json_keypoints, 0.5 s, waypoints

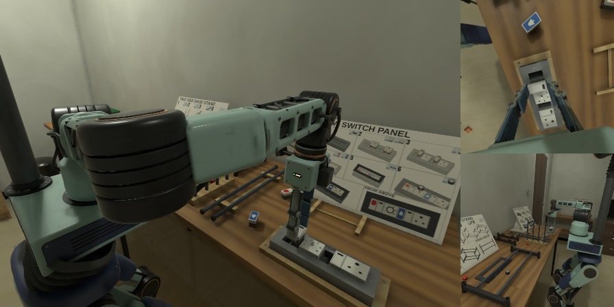R 319 -383 89, -1 0 -100, 100 -1 -1, 44. Base. Camera -124 -544 445, 71 61 -36, 65 -76 1
{"arm": {"points": [319.8, -383.6, 208.9, 286.8, -382.7, 89.3, 350.3, -383.5, 88.6]}, "base": [0.0, 0.0, 0.000]}

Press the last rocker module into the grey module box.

{"arm": {"points": [319.9, -383.9, 184.0, 292.4, -383.1, 64.2, 345.2, -383.7, 63.7]}, "base": [0.0, -0.1, 0.000]}
